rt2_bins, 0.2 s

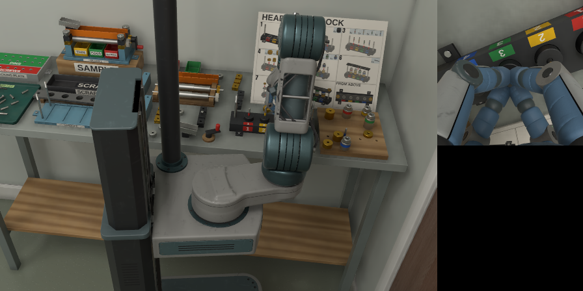R 279 351 68, 1 0 -100, -22 98 0, 1, tips 0 -10 157, 9 0 158, 0 9 157, -10 0 157. Base. Camera -25 -837 963, 7 75 -65, 100 -7 3

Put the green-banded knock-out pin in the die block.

0 128 128 127 128 128 128 255 128 128 128 128 128 128 128 128 128 128 128 128 128 128 128
